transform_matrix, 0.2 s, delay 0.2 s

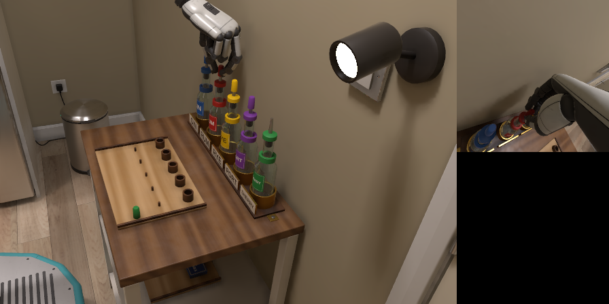R 792 28 251, 6 -1 -100, 70 -71 5, 9, tips 21 49 177, 34 81 178, 9 79 178, -14 60 80, -31 59 72. Base. Camera 364 -945 690, 36 75 -56, 91 -40 5
matrix: 0.707 0.704 0.059 0.792 0.706 -0.708 -0.009 0.028 0.036 0.048 -0.998 0.251; gripper: 0.009; thumb: 0.021 0.049 0.177; index: 0.034 0.081 0.178; middle: 0.009 0.079 0.178; ring: -0.014 0.060 0.080; little: -0.031 0.059 0.072
base: 0.000 0.000 0.000

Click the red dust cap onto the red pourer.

matrix: 0.707 0.705 0.060 0.792 0.706 -0.708 -0.009 0.028 0.037 0.048 -0.998 0.251; gripper: 0.025; thumb: 0.021 0.044 0.177; index: 0.034 0.090 0.178; middle: 0.009 0.090 0.178; ring: -0.014 0.058 0.088; little: -0.030 0.057 0.079
